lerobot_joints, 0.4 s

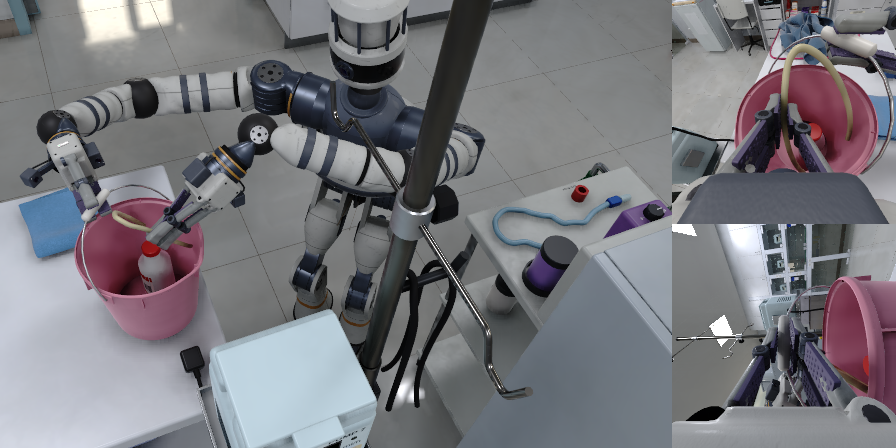R joints 98 62 128 75 -29 -46 -144, 572 -283 1170, 61 78 13, -1 17 -99, 14. L joints 136 -7 96 63 -110 -62 43, 554 -178 1130, 76 -42 -50, -54 -83 -13, 6. Torso joints 402. Camera 1047 254 1966, -60 -16 -78, -37 93 8
{"right_j1.pos": 98.2, "right_j2.pos": 62.4, "right_j3.pos": 128.2, "right_j4.pos": 74.7, "right_j5.pos": -29.5, "right_j6.pos": -46.4, "right_j7.pos": -143.5, "right_grip.pos": 11, "left_j1.pos": 136.0, "left_j2.pos": -6.6, "left_j3.pos": 95.9, "left_j4.pos": 63.1, "left_j5.pos": -109.9, "left_j6.pos": -62.1, "left_j7.pos": 42.9, "left_grip.pos": 5, "t1.pos": 401.7}

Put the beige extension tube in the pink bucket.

{"right_j1.pos": 98.2, "right_j2.pos": 62.4, "right_j3.pos": 128.3, "right_j4.pos": 74.7, "right_j5.pos": -29.4, "right_j6.pos": -46.4, "right_j7.pos": -143.6, "right_grip.pos": 0, "left_j1.pos": 133.2, "left_j2.pos": -9.2, "left_j3.pos": 95.7, "left_j4.pos": 56.6, "left_j5.pos": -103.3, "left_j6.pos": -62.7, "left_j7.pos": 35.9, "left_grip.pos": 20, "t1.pos": 401.8}
